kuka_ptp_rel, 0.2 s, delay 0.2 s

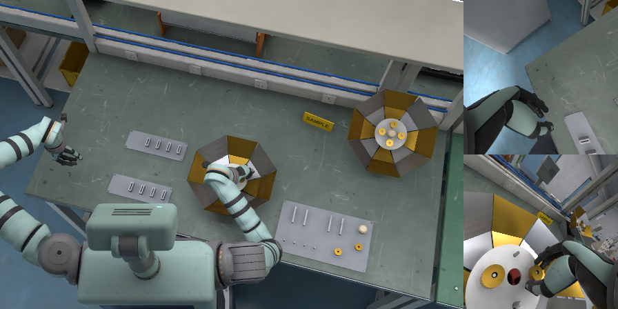R joints 15 18 -25 117 49 -155 143, 399 -232 110, 0 0 -100, 54 -84 0, 30, tips 13 18 104, 21 60 106, 6 60 105. L joints 96 80 -111 104 -97 78 -70, 429 321 216, -1 -60 -80, 15 -80 59, 16, tips 13 -25 105, 20 -54 105, 6 -54 106. Torso joints 335. Base. Camera -234 -222 1718, 41 1 -91, 0 -100 -1

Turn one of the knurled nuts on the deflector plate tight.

R: PTP_REL {A1 2.28, A2 15.76, A3 -6.38, A4 3.89, A5 -2.85, A6 29.06, A7 -23.38}
R: GRIP(30.2)
L: PTP_REL {A1 -0.06, A2 0.08, A3 -0.01, A4 -0.09, A5 0.07, A6 -0.05, A7 -0.18}
L: GRIP(16.7)
